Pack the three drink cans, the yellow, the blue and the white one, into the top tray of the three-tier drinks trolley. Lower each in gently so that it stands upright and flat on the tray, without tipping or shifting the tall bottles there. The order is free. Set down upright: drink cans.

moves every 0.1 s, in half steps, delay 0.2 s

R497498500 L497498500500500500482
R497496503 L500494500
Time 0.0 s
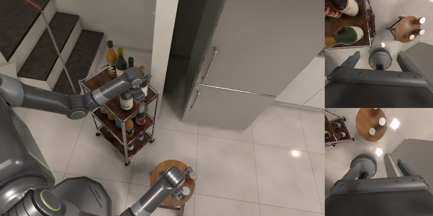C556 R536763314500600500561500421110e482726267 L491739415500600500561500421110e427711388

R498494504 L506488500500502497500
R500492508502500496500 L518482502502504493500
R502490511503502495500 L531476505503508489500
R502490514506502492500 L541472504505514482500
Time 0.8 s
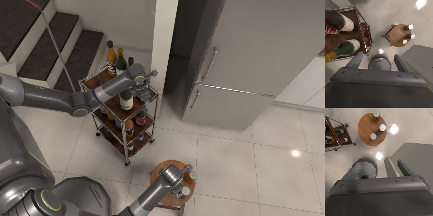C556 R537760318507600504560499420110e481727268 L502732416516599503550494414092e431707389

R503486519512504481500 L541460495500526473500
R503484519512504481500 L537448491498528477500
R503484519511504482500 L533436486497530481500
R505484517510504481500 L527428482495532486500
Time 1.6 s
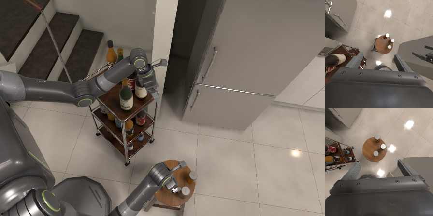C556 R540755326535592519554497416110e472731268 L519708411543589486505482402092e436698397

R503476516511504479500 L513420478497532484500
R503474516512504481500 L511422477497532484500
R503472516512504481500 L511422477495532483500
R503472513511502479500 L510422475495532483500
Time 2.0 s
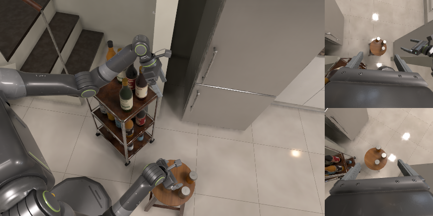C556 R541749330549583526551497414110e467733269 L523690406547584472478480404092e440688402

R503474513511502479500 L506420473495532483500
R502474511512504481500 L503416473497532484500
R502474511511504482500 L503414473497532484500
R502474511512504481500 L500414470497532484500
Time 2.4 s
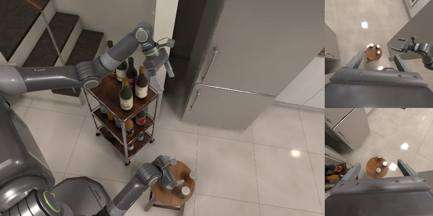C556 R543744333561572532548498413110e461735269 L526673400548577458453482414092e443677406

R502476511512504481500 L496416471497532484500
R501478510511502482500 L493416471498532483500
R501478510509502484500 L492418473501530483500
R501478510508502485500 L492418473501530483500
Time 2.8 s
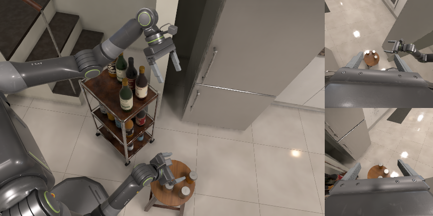C556 R544739335571560536546499411110e456736270 L526654394544570444431487429092e446662408

R498478510506502486500 L494420473499528484500
R498480510505502490500 L497428476499522487500
R500482508505502493500 L498438480499514490500
R500486508503502495500 L499454487500508494500
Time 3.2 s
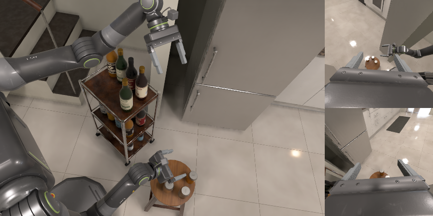C556 R544734337578550538544499410110e451737272 L526636388539565435416497446092e448647408

R498490507 L500470494
R498494504 L497484497
R499496501 L496494498
hold
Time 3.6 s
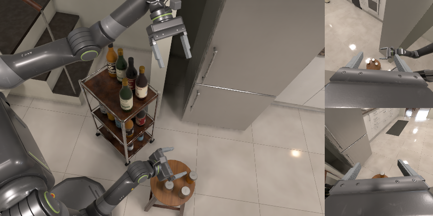C556 R545732339580547538543500410110e450737275 L527627386538564433413500451092e448634405

hold
hold
hold
hold
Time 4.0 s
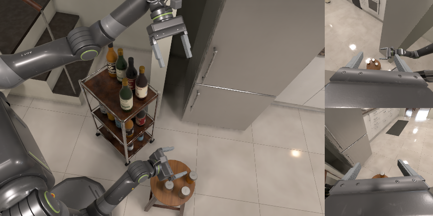C556 R545732339580547538543500410110e450737275 L527627386538564433413500450092e448633405

R494498500 L489498499
R494496500
R494496500 L490500501
L492500500
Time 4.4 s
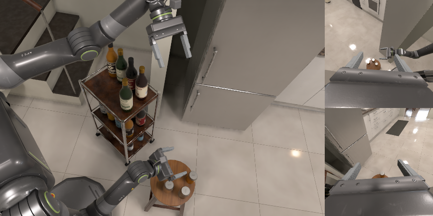C556 R545732339580547538543500410110e450737275 L527627385538564433413500450092e448634405

hold
hold
R497500500 L495500497
R497508500e504508502 L493506498e500502497
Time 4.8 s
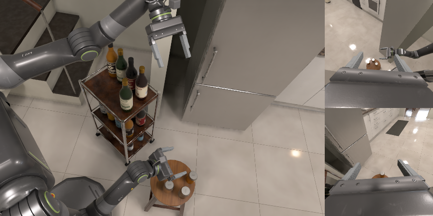C556 R545732339580547538543500410110e450737275 L527627386538564433413500450092e448635406

R497516500e504518502 L494516500e499512499
R496524501e507528502 L494526500e499520499
R497532503e507536502 L494534500e499528499
R497540500e504540502 L494542500e500538500
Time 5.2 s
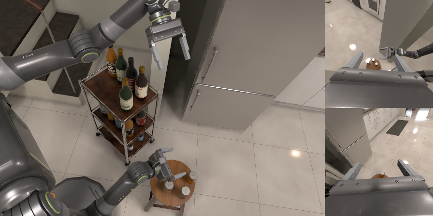C556 R545735339580547538543500410110e450739275 L527630385538564433413500450092e448637406

R497548500e500540500 L494548500e500546500
R497546500e500540500 L494546500e500544500
R497538500e504538502 L494540500e500536500
R497536500e506538500 L493538498e500534500
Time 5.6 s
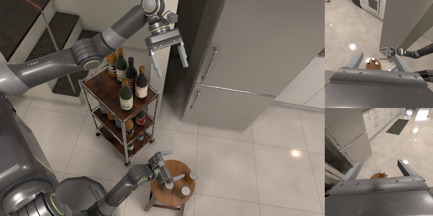C556 R545745339580547538543500410110e449748275 L527640385538564433413500450092e448647406

R497538500e504538502 L493540498e500534500
R497536500e504538502 L494538500e499532499
R497532500e507538502 L494534500e499528499
R497536500e505540503 L494536500e499532499
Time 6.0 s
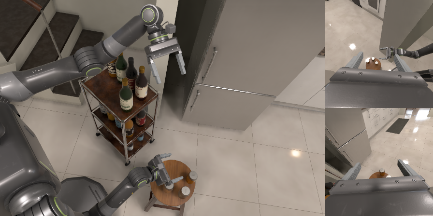C556 R545754339580547538543500410110e449756275 L526649385538564433413500450092e448656406

R496536501e505540503 L494536500e499532499
R496538501e504540502 L494540500e500534500
R497536500e506540500 L494538500e499534499
R497540500e506540500 L494540500e500536500
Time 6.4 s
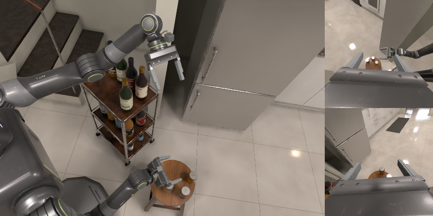C556 R544762339580547538543500410110e449765275 L527658385538564433413500450092e448664406

R499538501e507540502 L496538498e499532499
R497538500e504540502 L494538500e499534499
R497538500e504540502 L494538500e500536500
R497538500e504540502 L494540500e500536500
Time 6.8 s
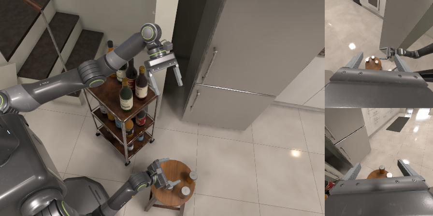C556 R545771339580547538543500410110e449774275 L527667385538564433413500450092e448673406

R497538500e506540500 L494538500e499534499
R497538500e504540502 L496540498e500536500
R497536500e504540502 L496538498e499534499
R497538500e504540502 L494538500e500534500
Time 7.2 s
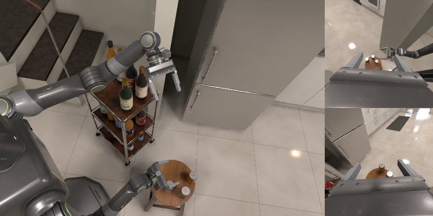C556 R544780339580547538543500410110e449783275 L526676385538564433413500450092e448682406

R499536501e506540500 L494538500e500534500
R497538500e504540502 L494538500e500534500
R497534500e507540502 L494536500e499530499
R497528500e510540502 L494528500e500522497
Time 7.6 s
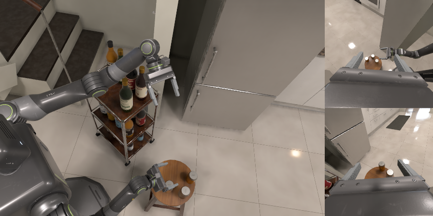C556 R545789339580547538543500410110e449792275 L526685385538564433413500450092e448691406

R499518501e510528502 L494518500e500512497
R497508500e506512500 L496508498
hold
hold
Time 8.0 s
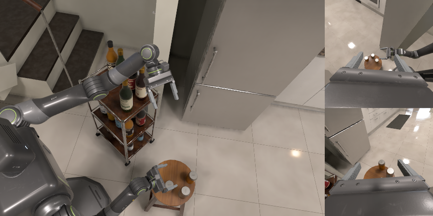C556 R545795339580547538543500410110e450800275 L527690385538564433413500450092e448697405

hold
hold
R499502501 L494502500
R499508501e504510502 L494508500e500506500
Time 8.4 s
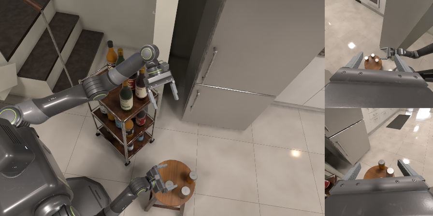C556 R544795339580547538543500410110e450801275 L527690385538564433413500450092e448698405

R497516500e504520502 L494518500e499514499
R497524500e506528500 L494526500e499522499
R497532500e504534502 L494532500e500530500
R497542500e503538500 L494542500e500538500
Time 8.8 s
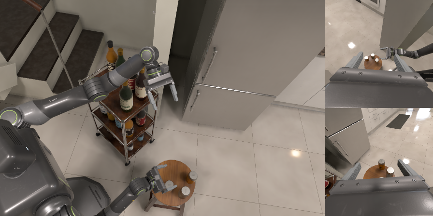C556 R544798339580547538543500410110e450803275 L526694385538564433413500450092e448700405

R497550500e499540499 L497550500e500548500
R499546501e500540500 L496548498e500546500
R499540501e503540500 L494540500e500538500
R497536500e504540502 L494538500e500534500
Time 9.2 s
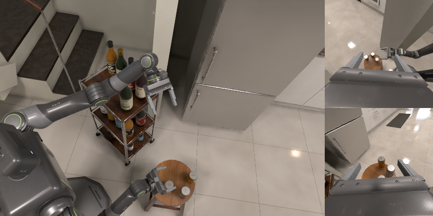C556 R544808339580547538543500410110e450811275 L527703385538564433413500450092e448710406

R497536500e503540500 L494538500e500534500
R497538500e503540500 L496540498e500538500
R497538500e504540502 L497538500e500534500
R497540500e503540500 L497540500e500536500
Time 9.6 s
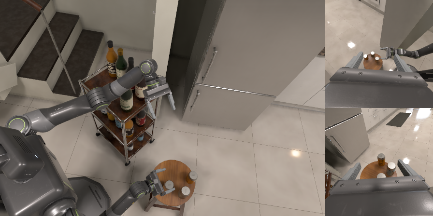C556 R544817339580547538543500410110e449820275 L526712385538564433413500450092e448719406

R499536501e504540502 L494538500e500536500
R499538501e504540502 L494540500e500538500
R497538500e504540499 L494538500e500536500
R497536500e504540499 L496536498e499534499
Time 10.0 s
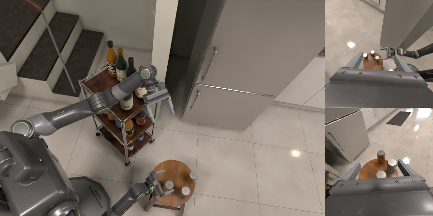C556 R544826339580547538543500410110e449829275 L526721385538564433413500450092e448728406

R499536499e506540500 L496538498e500534500
R500540500e503540500 L497540500e500538500
R499538501e503538500 L496538501e500536500
R497536500e503538500 L494538500e500534500
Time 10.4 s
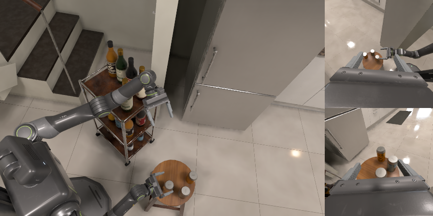C556 R544835339580547538543500410110e450838275 L526730385538564433413500450092e448737406

R497536500e503540500 L494538500e500536500
R497536500e504540502 L496536498e499534499
R499536501e504540502 L497536500e499534499
R499538501e503540500 L497540500e500536500
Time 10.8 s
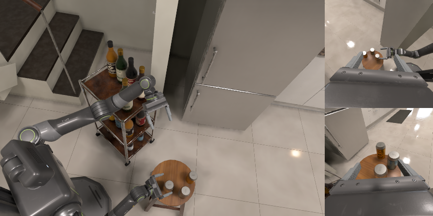C556 R544844339580547538543500410110e449846275 L526739385538564433413500450092e448746406

R497538500e503540500 L496540501e500538500
R497538500e503540500 L494538500e500538500
R497536500e504540499 L496534498e499532499
R500528500e508540500 L496528498e500524497
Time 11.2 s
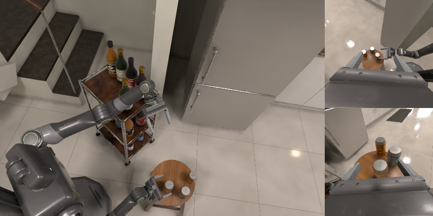C556 R544852339580547538543500410110e449855275 L526748385538564433413500450092e448754406

R500518500e510530502 L497518500e499514499
R497508500e506514500 L496508501
hold
hold
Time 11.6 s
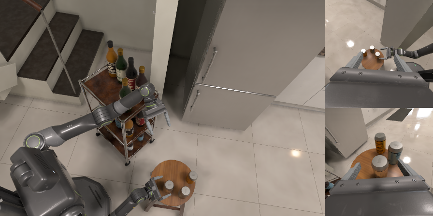C556 R544858339580547538543500410110e450864275 L527754385538564433413500450092e448760405

hold
hold
hold
R501506501 L496500498
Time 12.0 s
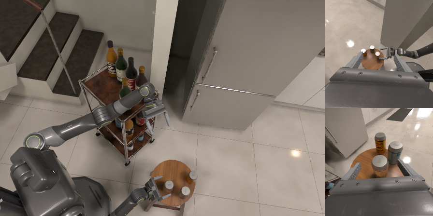C556 R544858339580547538543500410110e450864275 L526754386538564433413500450092e448761405

R505516503
R511530503501500499500
R514544504
R518556505
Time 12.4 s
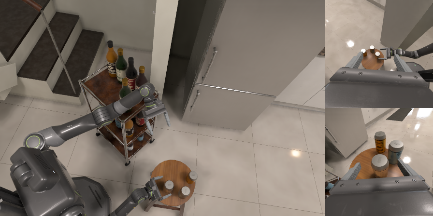C556 R545861339580547538543500410110e450864275 L526754385538564433413500450092e448761405

R522562507500500500472
R521560508
R516550509
R512540508
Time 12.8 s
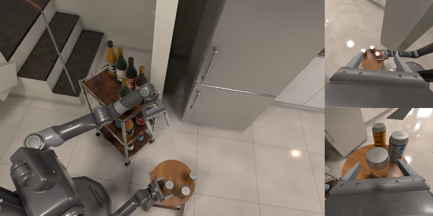C556 R550874341580547538543500410110e451864274 L526754385538564433413500450092e448761405

R508530506
R505518503
R503510503
R500504500
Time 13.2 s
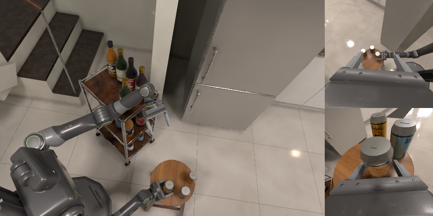C556 R553882342580547538543500410082e452864275 L526754385538564433413500450092e448761405

hold
R499498499500500500477
hold
R499498501
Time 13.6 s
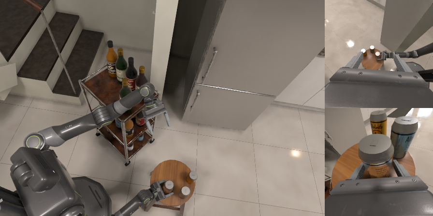C556 R553883342580547538543500410082e453864276 L526754385538564433413500450092e448761405

hold
hold
hold
hold
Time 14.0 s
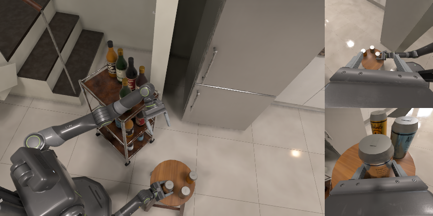C556 R553883343580547538543500410065e453864276 L526754385538564433413500450092e448761405

hold
hold
R499498499500500500490
hold
